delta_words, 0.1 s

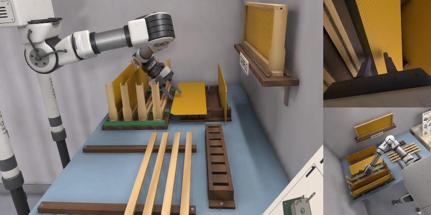R 32 400 1175, 61 79 -8, 78 -62 -10, 37. Base. Camera 458, -3 36 93, 100 7 0

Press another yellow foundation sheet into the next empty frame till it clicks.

R right 8 down 9 near 1 tipaway 0 B500500500
